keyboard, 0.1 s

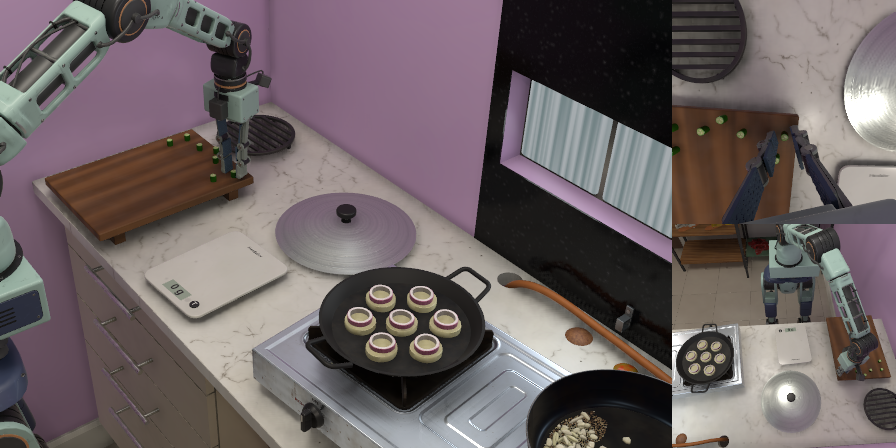R -192 1027 1676, -1 100 0, 84 1 -54, 25. Base. Camera 1101, 1 57 82, 100 -2 0

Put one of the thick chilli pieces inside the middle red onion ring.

> f1 x13
